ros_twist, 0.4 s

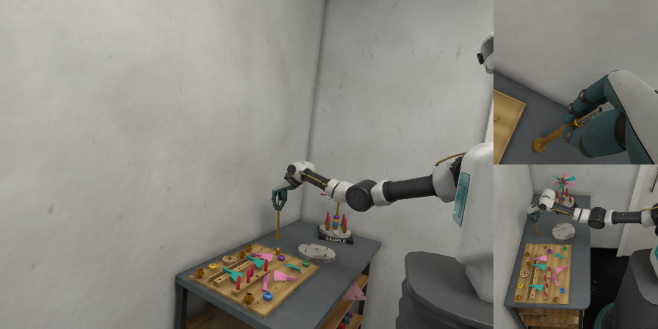R 648 -512 201, 0 0 -100, 96 -27 0, 3, tips 16 39 124, 23 54 125, 6 58 125, -10 43 56, -22 42 51. Base. Camera 218 739 545, 44 -89 -12, -89 -45 9

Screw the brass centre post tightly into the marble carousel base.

twist: {linear: {x: 0.002, y: 0.001, z: -0.001}, angular: {x: 0.00, y: 0.00, z: 0.00}}
gripper: {position: 0.000}
thumb: {thumb_x: 0.000, thumb_y: 0.000, thumb_z: 0.000}
index: {index_x: 0.000, index_y: 0.000, index_z: 0.000}
middle: {middle_x: 0.000, middle_y: 0.000, middle_z: 0.000}
ring: {ring_x: 0.000, ring_y: 0.000, ring_z: 0.000}
little: {little_x: 0.000, little_y: 0.000, little_z: 0.000}
cmd_vel: {linear: {x: -0.002, y: 0.002}, angular: {z: -0.050}}
